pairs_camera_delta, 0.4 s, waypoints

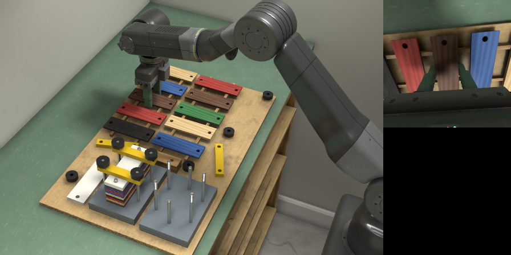R -107 -83 1556, -3 75 66, 40 -60 69, 44. Base. Camera 1008, 3 -75 -66

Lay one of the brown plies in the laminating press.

position x=+13 y=-16 z=-87 rotation rx=+0.2 ry=-9.4 rz=-8.3 grip=-11 | base forward=+0 left=+0 turn_left=+0.0
